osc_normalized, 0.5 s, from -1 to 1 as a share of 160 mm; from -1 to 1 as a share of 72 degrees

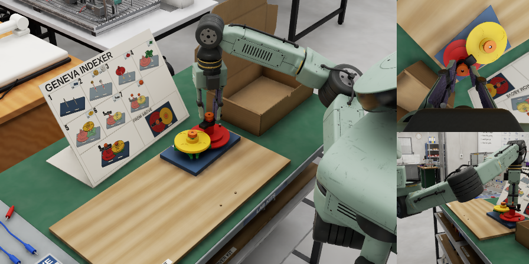R 713 -109 127, 0 0 -100, 55 83 0, 29. Base. Camera -90 769 926, 56 -58 -59, -72 -69 0

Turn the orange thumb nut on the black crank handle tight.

[0.000, -0.005, 0.002, 0.001, 0.000, 0.501, 0.52, 0.000, 0.000, 0.000]
